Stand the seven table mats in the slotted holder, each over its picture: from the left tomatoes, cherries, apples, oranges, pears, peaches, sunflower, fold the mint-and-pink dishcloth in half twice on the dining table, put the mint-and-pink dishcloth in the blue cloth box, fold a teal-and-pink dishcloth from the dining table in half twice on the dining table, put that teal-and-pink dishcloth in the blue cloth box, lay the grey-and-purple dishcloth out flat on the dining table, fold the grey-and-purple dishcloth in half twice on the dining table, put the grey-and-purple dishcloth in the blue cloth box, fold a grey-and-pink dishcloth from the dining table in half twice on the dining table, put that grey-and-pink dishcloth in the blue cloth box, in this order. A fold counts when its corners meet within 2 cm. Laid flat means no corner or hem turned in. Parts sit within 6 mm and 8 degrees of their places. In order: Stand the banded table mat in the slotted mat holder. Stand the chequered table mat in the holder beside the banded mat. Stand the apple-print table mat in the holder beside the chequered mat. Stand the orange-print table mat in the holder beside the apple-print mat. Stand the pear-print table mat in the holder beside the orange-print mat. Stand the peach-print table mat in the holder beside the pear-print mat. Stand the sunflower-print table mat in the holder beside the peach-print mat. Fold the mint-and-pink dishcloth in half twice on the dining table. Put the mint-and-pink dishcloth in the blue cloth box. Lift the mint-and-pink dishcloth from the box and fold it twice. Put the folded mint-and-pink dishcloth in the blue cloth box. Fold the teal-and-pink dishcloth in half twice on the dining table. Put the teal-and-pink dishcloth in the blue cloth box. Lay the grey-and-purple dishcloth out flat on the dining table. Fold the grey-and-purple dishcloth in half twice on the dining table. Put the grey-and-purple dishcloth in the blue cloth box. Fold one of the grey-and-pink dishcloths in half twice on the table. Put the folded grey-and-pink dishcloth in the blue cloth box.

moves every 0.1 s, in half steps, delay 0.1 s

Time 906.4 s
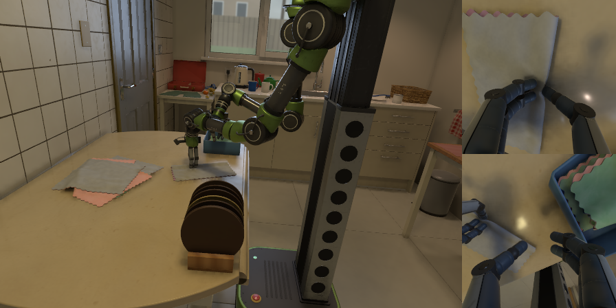C521 R492614591497600495545506589036t500473645i512526647m488526646e580580578 L463638561506599484469517594007t500513645i512488646m488489646e531572498

R532518452498458500500
R530518451496458500500
R530520451496458502500
R528522451496458502500
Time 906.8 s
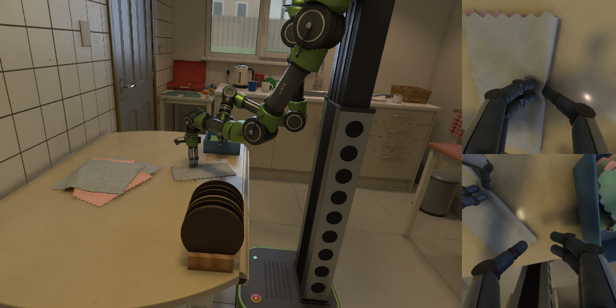C521 R498617583499600493521507597036t500473645i512526647m488526646e583580578 L463638561506599484469517594008t500513645i512488646m488489646e531572498

R524526455496458502500
R515536458496458500500
R506544466496462500500
R497552475496466500500
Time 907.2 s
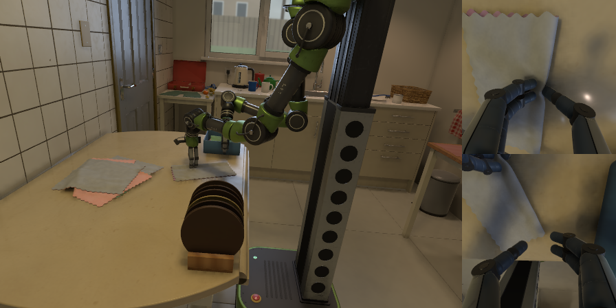C521 R500623576500600491497509599036t500473645i512526647m488526646e583580579 L463638561506599484469517594008t500513645i512488646m488489646e531572498

R490554483496472500500
R491548489496480500500
R495542491498488500500
R498534496
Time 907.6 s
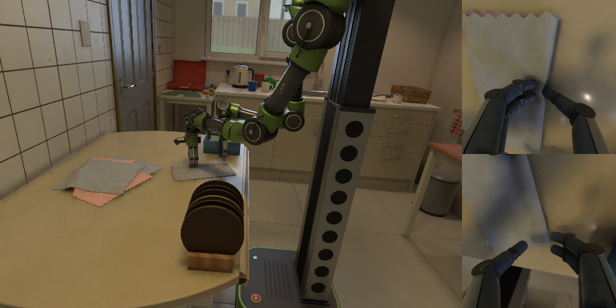C521 R499632573502599489483512598036t500473645i512526647m488526646e580581580 L463638561506599484469517594008t500513645i512488646m488489646e531572498

R498528498500498502500
R500520500
R500514500
R502510498
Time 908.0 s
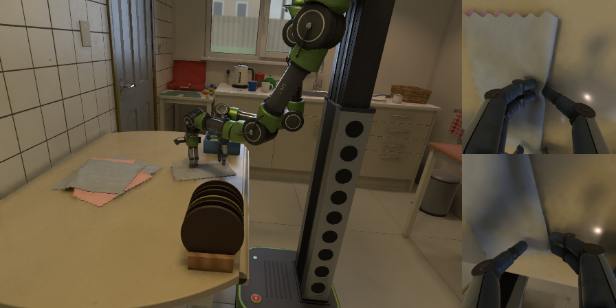C521 R499636573502599488482512598036t500473645i512526647m488526646e579581580 L463638561506599484469517594008t500513645i512488646m488489646e531572498

R502508498
hold
R500502498
hold
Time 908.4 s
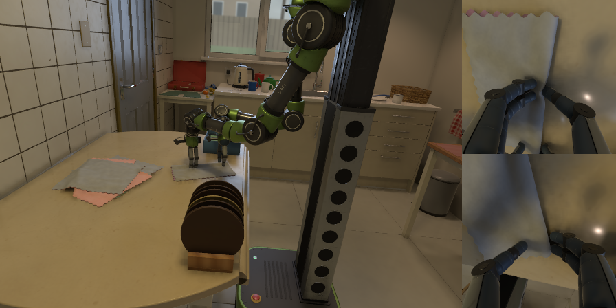C521 R499637573502599488482512598036t500473645i512526647m488526646e579581580 L463638561506599484469517594008t500513645i512488646m488489646e531572498

R500500498
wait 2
R502500502t500504500i500495500m500496500
R502502504498500500500
R501502506496500500500t500504500i500495500m500496500
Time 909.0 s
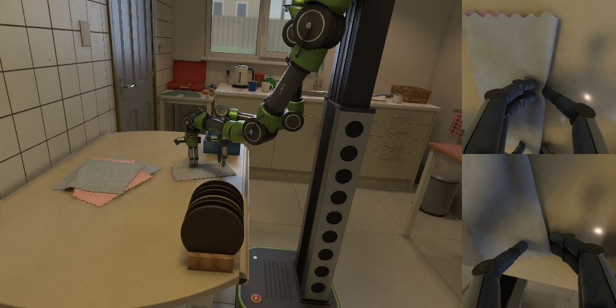C521 R498637574502599488482512598030t500476645i512523647m488523646e579581580 L463638561506599484469517594008t500513645i512488646m488489646e531572498

R502500504t500504500i500495500m500496500
R502498502496500500500t500504500m500496500
Rt500501500i500499500m500500501
R502498498t500509497i500493498m500494498
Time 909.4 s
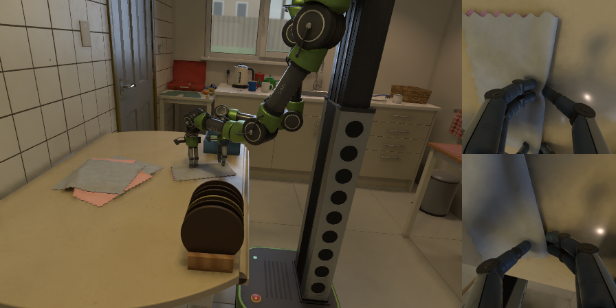C521 R498638574502599486482514597022t500480645i512519647m488520646e578581580 L463638561506599484469517594008t500513645i512488646m488489646e531572498

Rt500517493i500486495m500487495
Rt500521490i500482493m500483493
Rt500514494i500488495m500488496
R502500498t500504500i500496499m500496500
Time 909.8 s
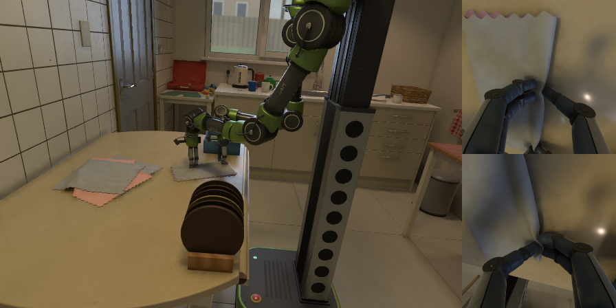C521 R498638574502599486482515597000t500493640i512508643m488509643e578581580 L463638561506599484469517594008t500513645i512488646m488489646e531572498

Rt500500502i500499501m500500502
Rt500498502i500500501m500501501
Rt500497502i500500501m500501501
R502500498t500497502i500501501m500501501
Rt500496502m500502501
Ri500501501
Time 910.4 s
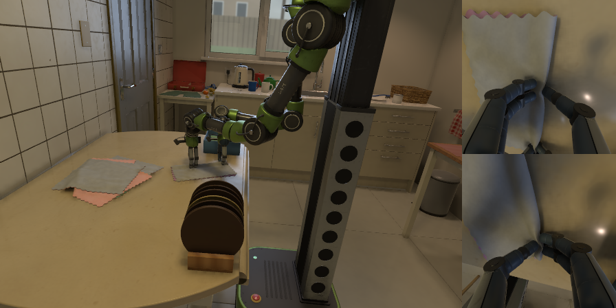C521 R499638574502599486482515597003t500490643i512509645m488511645e579581580 L463638561506599484469517594008t500513645i512488646m488489646e531572498

Ri500501501m500501501
Rt500498501i500501501m500501501
Rm500501501
Rt500504499i500497499m500497499 Lt500495499i500503500m500503499
Rt500512495i500491496m500491496 Lt500488495i500509497m500509496
Rt500519490i500485493m500484493 Lt500481490i500515493m500515493
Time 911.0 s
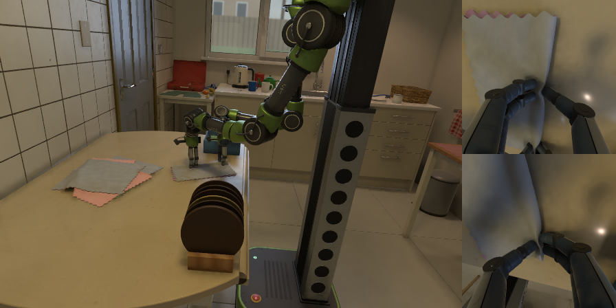C521 R499638574502599486482515597000t500491643i512508645m488510645e579581580 L463638561506599484469517594001t500509644i512490646m488491645e531572498

Rt500517491i500486493m500486494 Lt500482490i500515493m500515493
hold
Ri500486494
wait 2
R502498498 L502496498
R502496498502498500500 L502494498
R502492496504498500500 L502492496502500502500
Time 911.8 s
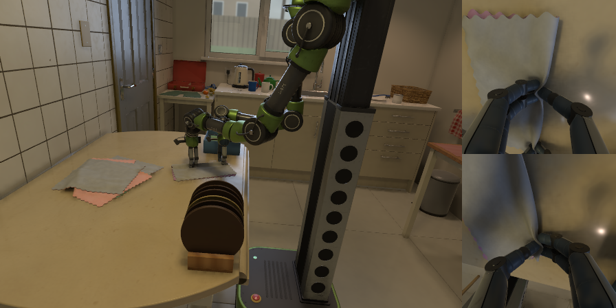C521 R499638574502599486482514597000t500493642i512507645m488508644e579581580 L463638561506599484469517594000t500506642i512493644m488493644e531572498

R503486494 L502488496504500502500
R505482491504498500500 L503484494508500503500
R505482491506498501500 L503480494508500503500
R505482491 L503482494508500503500
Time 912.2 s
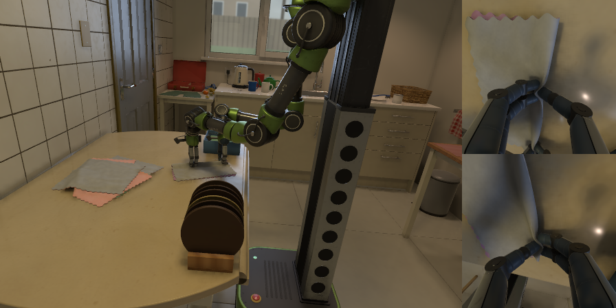C521 R499635573502599488481512597000t500493642i512507645m488508644e579581580 L463635561504599487469514594000t500506642i512493644m488493644e533573496

R503484492506500501500 L503484494
R503488494 L500486496504500500500
R503492494 L500490498504500500500
hold
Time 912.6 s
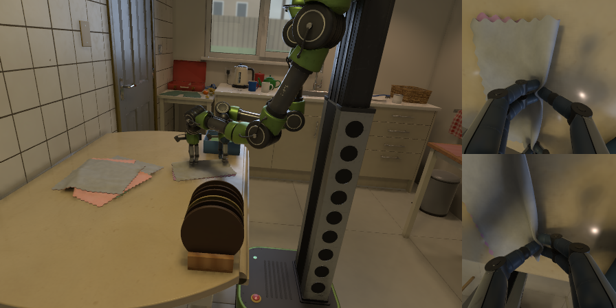C521 R499633572502600491481509598000t500493642i512507645m488508644e580580581 L463633560504599490469511594000t500506642i512493644m488493644e534574495

R502496498500498500500
hold
hold
hold
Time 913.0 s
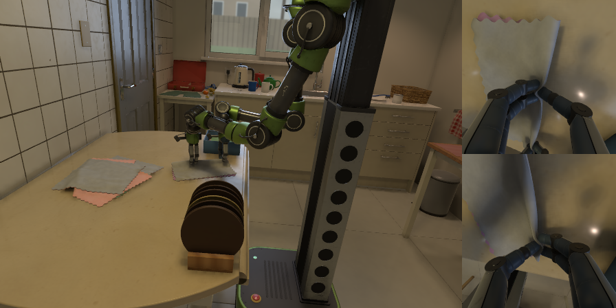C521 R499633572502600491480509597000t500493642i512507645m488508644e580580581 L463633560503599490469510594000t500506642i512493644m488493644e534574495

R502496496 L502496496
R503490494 L503490494
R505482489502500500500 L505482489502500502500
R506474485504500502500 L506472485
R508466481506498503500 L508464481504500502500
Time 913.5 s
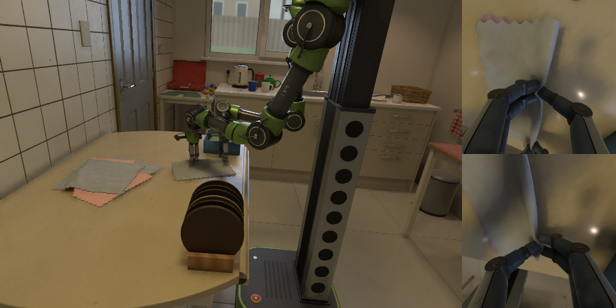C521 R500631571501600492480508598000t500493642i512507645m488508644e581580581 L464631559503600491469509595000t500506642i512493644m488493644e535575493

R511460479 L507458479504500500500
R511458477504498500500 L509458475506500501500
R511456475504498500500 L509458475
R512456471504498500500 L512456471506500503500
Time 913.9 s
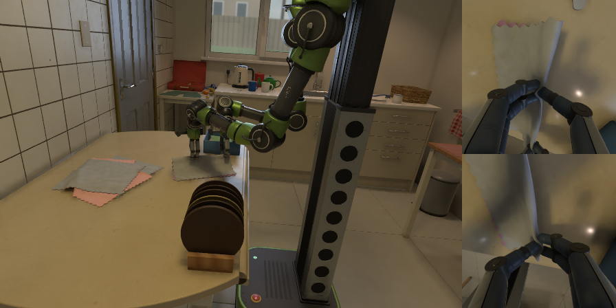C521 R501624567501600495479505598000t500493642i512507645m488508644e582580581 L465624555502600494469506595000t500506642i512493644m488493644e538576490

R512454465504496500500 L512454465
R515454460504496500500 L515454458506500503500
R517454456504496500500 L515454456
R518454454504496500500 L516456454504500500500
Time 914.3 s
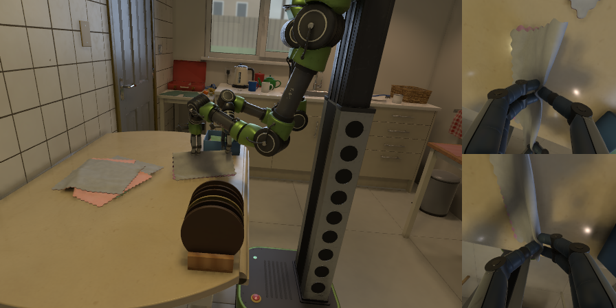C521 R503616561500600498476502597000t500493642i512507645m488508644e583580583 L467616549500600497469503595000t500506642i512493644m488493644e542578486

R518456454502494500500 L516456454504500500500
R518460454502494500500 L518460452504500500500
R518464452 L518462452
R518468452502498500500 L518468452502500500500
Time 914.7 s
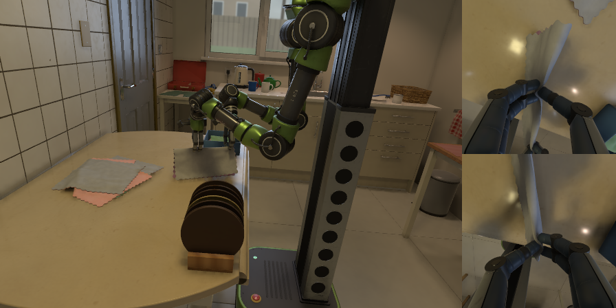C521 R506609553500600499474501596000t500493642i512507645m488508644e582580584 L470609541500600500469500595000t500506642i512493644m488493644e546579482

R518472452500498500500 L516472452
R518476454 L518476452
R518478454 L516478454
R517480456500498500500 L515480456
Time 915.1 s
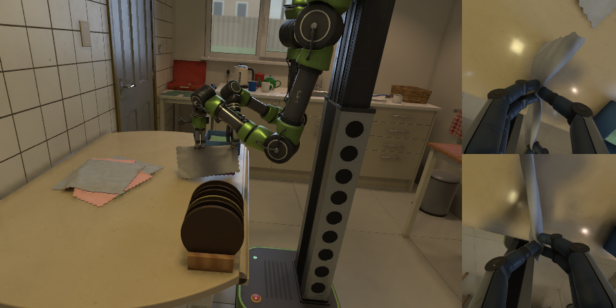C521 R509604544500600500473500596000t500493642i512507645m488508644e581580586 L472604532500600500469500595000t500506642i512493644m488493644e549580479

R517482462 L513482461
R514486471 L512486471
R508490481m500487495 L508492481
L505494491
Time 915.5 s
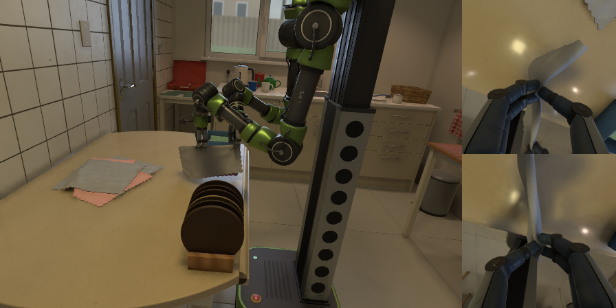C521 R510602540500600500472500596000t500493642i512507645m488507644e579581586 L474602527500600500469500595000t500506642i512493644m488493644e552580477

hold
R502498498
Rt500516491
hold
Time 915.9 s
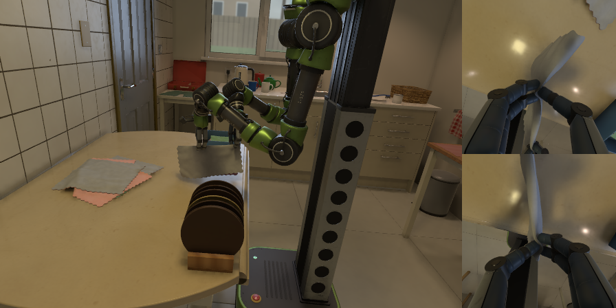C521 R510602539500600500472500596000t500493642i512507645m488507645e579581586 L474602527500600500469500595000t500506642i512493644m488493644e552580477

hold
hold
hold
hold
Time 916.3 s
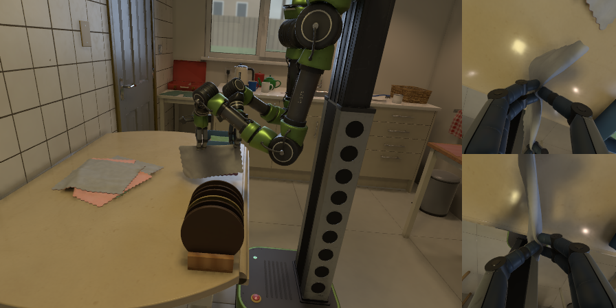C521 R510602539500600500472500596000t500493642i512507645m488507645e579581586 L474602527500600500469500595000t500506642i512493644m488493644e552580477

hold
hold
hold
hold
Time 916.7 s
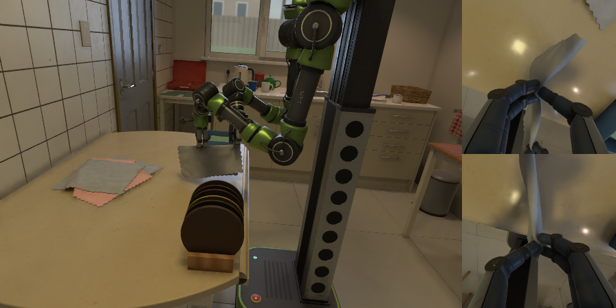C521 R510602539500600500472500596000t500493642i512507645m488507645e579581586 L474602527500600500469500595000t500506642i512493644m488493644e552580477

hold
hold
hold
hold
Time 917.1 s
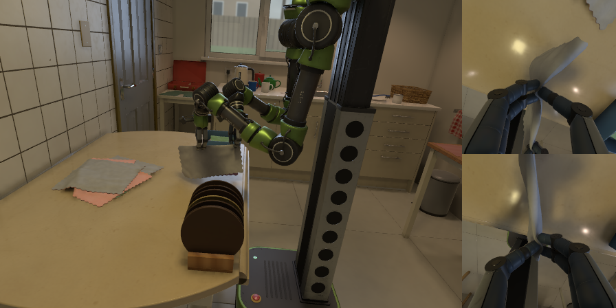C521 R510602539500600500472500596000t500493642i512507645m488507645e579581586 L474602527500600500469500595000t500506642i512493644m488493644e552580477

hold
hold
R504500498 L502500496500498500500
R504500497 L503500494500494500500
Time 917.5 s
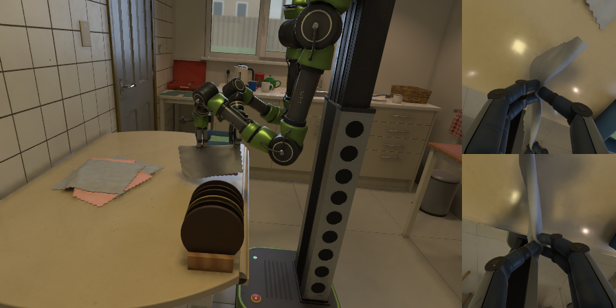C521 R510602539500600500472500596000t500493642i512507645m488507645e579581586 L474602527500600500468500595000t500506642i512493644m488493644e552580477

R505500493 L503500490500486500500
R506500487 L506500487500480500500
R508500483 L508500483500472500500
R508500481 L508500481500468500500
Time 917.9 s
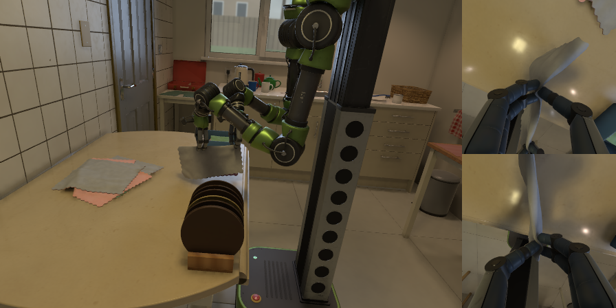C521 R511602537500600500472500596000t500493642i512507645m488507645e579581586 L475602525500600500459500591000t500506642i512493644m488493644e554581476

R511500479 L508500481500466502500
R511500479 L508500481500466502500
R508500481 L508500481500468502500
R508500483 L506500483500472500500
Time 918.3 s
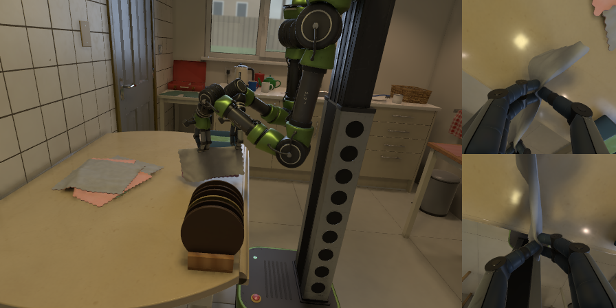C521 R512602534500600500472500596000t500493642i512507645m488507645e578581586 L476602522500600500441500581000t500506642i512493644m488493644e558581474

R505500489 L506500487500478500500
R505500493 L503500490500486500500
R504500497 L502500496500492500500
hold
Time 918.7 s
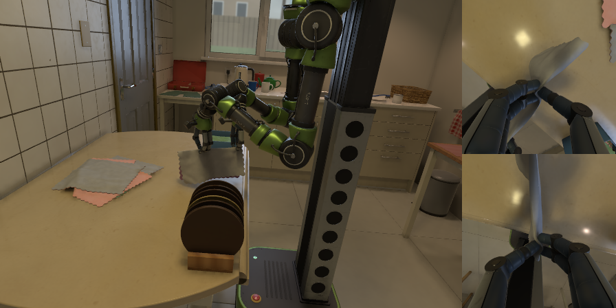C521 R513602532500600500472500596000t500493642i512507645m488507645e578581586 L477603520500600500433500575000t500506642i512493644m488493644e560581473

hold
Lt500485492
hold
hold
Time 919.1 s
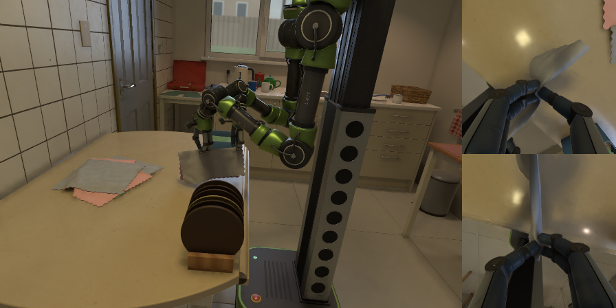C521 R513602532500600500472500596000t500493642i512507645m488507645e578581586 L477603520500600500433500574000t500506642i512493644m488493644e560581473

hold
hold
hold
hold
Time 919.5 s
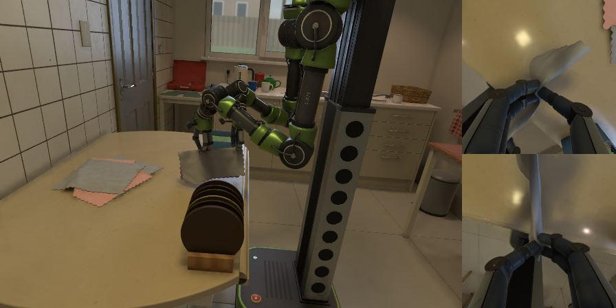C521 R513602532500600500472500596000t500493642i512507645m488507645e578581586 L477603520500600500433500574000t500506642i512493644m488493644e560581473

hold
hold
hold
hold
hold
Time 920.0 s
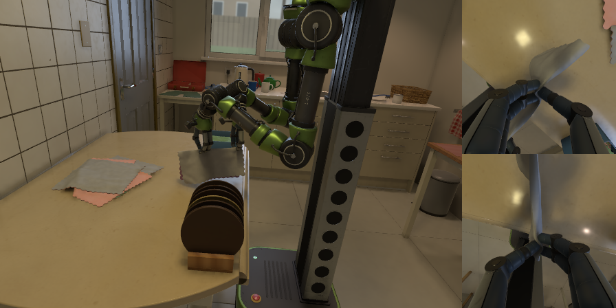C521 R513602532500600500472500596000t500493642i512507645m488507645e578581586 L477603520500600500433500574000t500506642i512493644m488493644e560581473

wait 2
R502504504 L500502502500502502500
R501508508 L499506506500504502500
R498518516 L496516514500508500500
R495526522 L493526523500512500500
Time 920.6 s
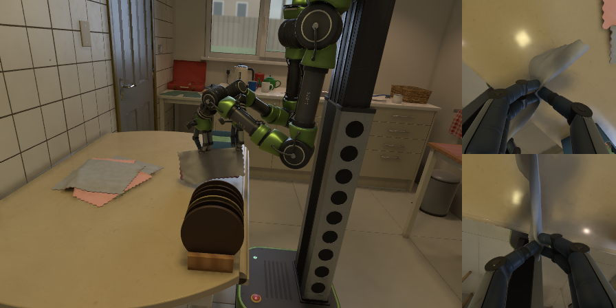C521 R513603532500600500472500596000t500493642i512507645m488507645e578581587 L476603520500600500434500575000t500506642i512493644m488493644e560581473

R492534531 L490534533500514500500
R489538539 L487536539500516500500
R488538545500502500500 L487536543500514500500
R488538547 L487534545500514500500
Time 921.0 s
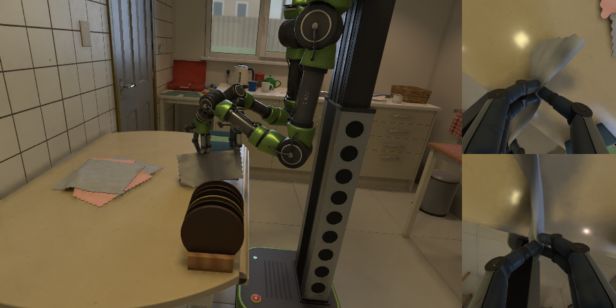C521 R511609538500600500472500596000t500493642i512507645m488507645e581580587 L474609526500600500440500580000t500506642i512493644m488493644e557581475

R488534547500504500500 L486532547500512500500
R486534549 L486532547498510500500
R486532549 L486532549498508500500
R486532549500502502500 L484530548498508500500
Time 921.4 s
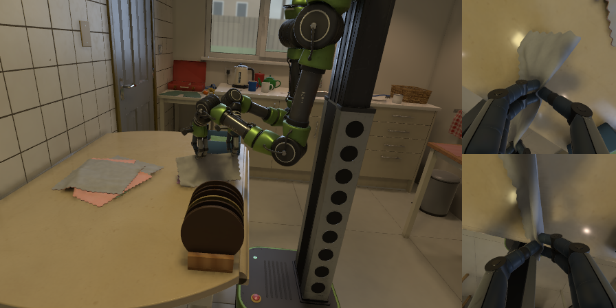C521 R508615546500600499474501597000t500493642i512507645m488507645e584580586 L472615534501600499446501584000t500506642i512493644m488493644e553580478

R486530547 L484530546498508498500
R488530545500504500500 L487528545496508498500
R489530543 L487528543496508498500
R489528541498504500500 L489528539498508500500
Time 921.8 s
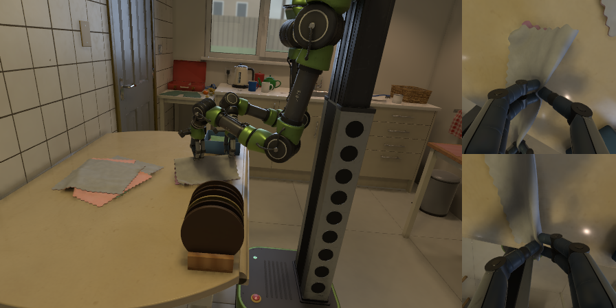C521 R506620554500600499475501597000t500493642i512507645m488507645e585580584 L469620542502600496450504587000t500506642i512493644m488493644e547579482

R487528539 L487526537498506500500
R489528537498504500500 L489526537498506500500
R489528537498504500500 L489526537498506500500
R490528535496504500500 L490528535498508500500
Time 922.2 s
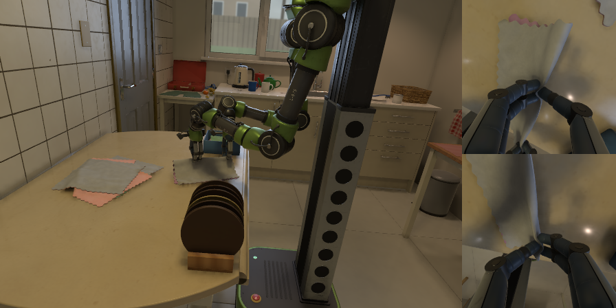C521 R503625561500600497477503597000t500493642i512507645m488507645e585580583 L467625548503600495454506588000t500506642i512493644m488494644e543578486

R490524531 L490524531
R493522527496502500500 L493522527498506500500
R493520523 L493520523498506498500
R495522524498502500500 L495520522498506498500
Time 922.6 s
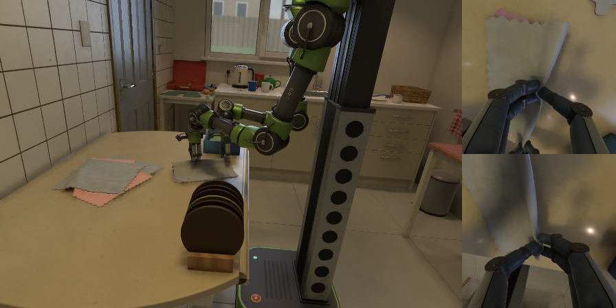C521 R501630566501600495479505598000t500493642i512507645m488507645e583580581 L465630554503600493457508590000t500506642i512493644m488494644e539577490

R493520521498502500500 L493520521500506500500
R496520520496502500500 L496520520500506500500
R496518516 L496518518498504500500
R498516514498502500500 L496514514498504500500
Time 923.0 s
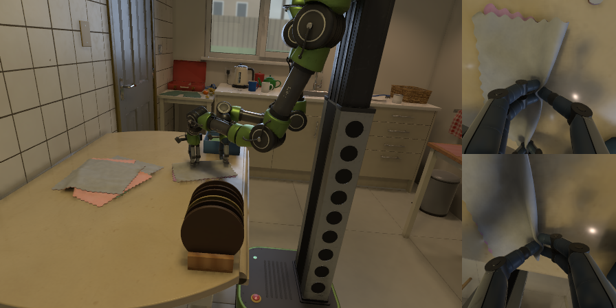C521 R500634570501600493480508598000t500493642i512507645m488507645e582580581 L464634558504600492461509591000t500506642i512493644m488494644e536575493

R497514512498502500500 L497512510
R499512508 L497510508498502500500
R500508504500502500500 L499508506
R500504502500502500500 L500506504500502500500
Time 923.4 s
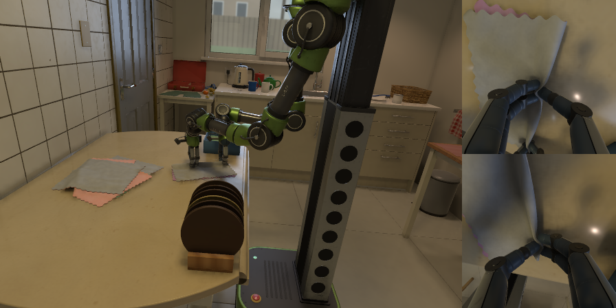C521 R500636572501600491481509598000t500493642i512507645m488507645e581580581 L463636560504599491462510592000t500506642i512493644m488494644e535574495

hold
R502500500
hold
hold
L500498500t500487494i500509496m500510496
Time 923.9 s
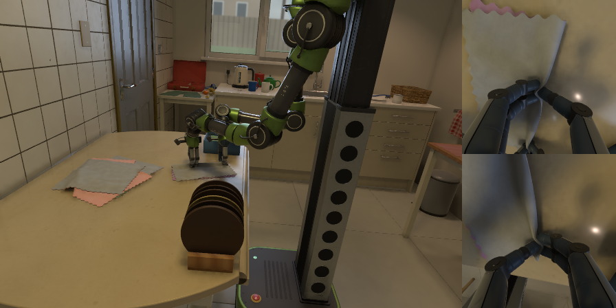C521 R499637572501600491482509598000t500493642i512507645m488507645e581580581 L463637560504599491463510592000t500506642i512493644m488494644e535574495

L500496502t500499499i500499499m500500499
L500496504t500513503i500488502m500488502
L500496504t500518503i500485502m500484502
L500496504t500518503i500485502m500484502
Lt500509501i500492501m500491501
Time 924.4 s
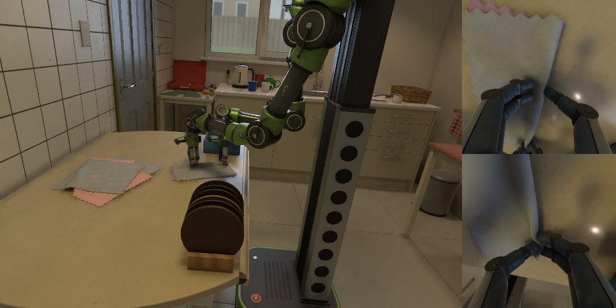C521 R499637572501600491482509598000t500493642i512507645m488507645e581580581 L463636561504599491463510592028t500523645i512478646m488478647e534574495

L502496502m500497500
L502496502
L500496502t500499500
L500494502
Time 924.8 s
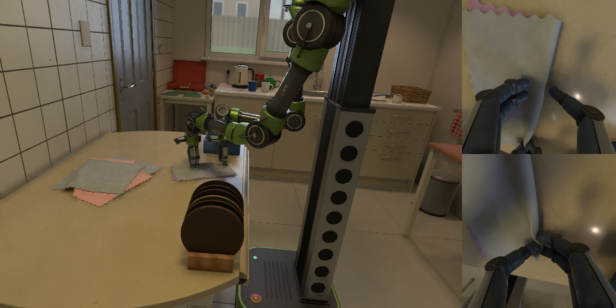C521 R499637572501600491482509598000t500493642i512507645m488507645e581580581 L463636562504599491463510592030t500525645i512477647m488477646e534574496

L500492500
L502488500
L502480498
L500472496
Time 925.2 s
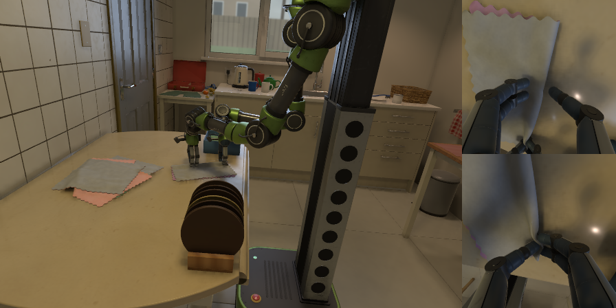C521 R499637572501600491482509598000t500493642i512507645m488507645e581580581 L463634562504600491463510592030t500524645i512477647m488477646e534574496

L495468487502506500500
L487470476504514500500
L477480461506526501500
L470490448510534501500
